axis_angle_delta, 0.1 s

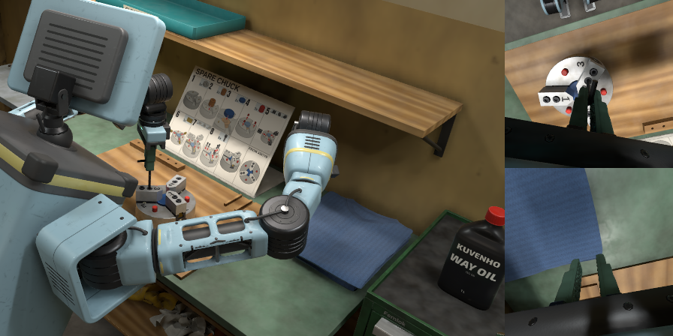R 600 -321 162, 0 -1 -100, -100 -1 0, 22. L 401 22 182, -3 1 -100, 45 89 -1, 6. Base. Camera -377 -901 893, 69 52 -50, 65 -75 11

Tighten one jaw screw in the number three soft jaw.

right position: 0.0 0.0 0.0
left position: 0.1 0.1 -0.1; rotation: -0.01 -0.01 -1.00 26.5; gripper: 0.0
base: 0.0 0.0 0.0
